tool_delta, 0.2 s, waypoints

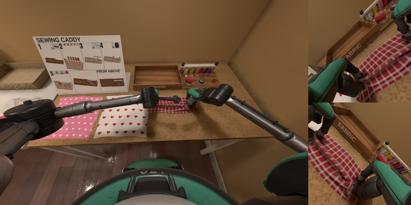R 197 478 324, 1 100 0, -25 1 97, 0, tips 15 33 125, 23 47 124, 7 46 125, -10 43 56, -22 42 51. L 4 476 318, 0 100 0, -7 0 -100, 0, tips 16 -35 124, 24 -48 125, 7 -46 125, -10 -43 56, -22 -42 51. Base. Camera 1294, 0 82 57, 100 0 0

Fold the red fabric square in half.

R500499500500501500500t501516495i499497499m498499498r500500501l501499501 L500500501501500499500t500486495i498502498m499502497r500500501l501500501 B500500500
